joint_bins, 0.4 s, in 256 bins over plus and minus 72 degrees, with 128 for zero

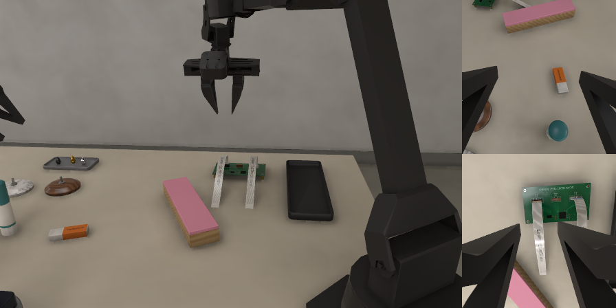R joints 32 25 68 -4 80 -147, 494 -214 153, 13 0 -99, -1 -100 0, 30. L joints 52 -13 128 52 26 109, 257 108 183, 16 -77 -62, -99 -15 -7, 66. Camera -271 -325 364, 92 12 -38, 12 -99 -2

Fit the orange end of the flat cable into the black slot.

132 114 141 120 116 133 116 128 128 128 128 128 128 255
